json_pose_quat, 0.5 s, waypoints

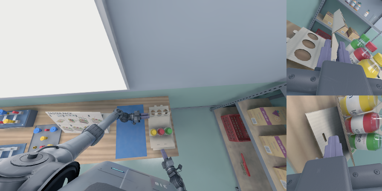R 118 -179 63, 68 46 -57, 61 10 79, 0. L 360 11 112, 34 -94 0, -87 -31 39, 16. Base. Head 15 69. Camera 214 15 971, 35 10 -93, 27 -96 0
{"right": {"position": [0.118, -0.179, 0.063], "rotation": [0.159, 0.514, 0.723, 0.434], "gripper": 0.000}, "left": {"position": [0.360, 0.011, 0.112], "rotation": [0.514, 0.648, -0.284, 0.485], "gripper": 0.016}, "base": [0.000, 0.000, 0.000], "head": [0.269, 1.201]}

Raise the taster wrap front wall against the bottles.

{"left": {"position": [0.360, 0.010, 0.112], "rotation": [0.514, 0.647, -0.285, 0.486], "gripper": 0.000}, "head": [0.271, 1.200]}
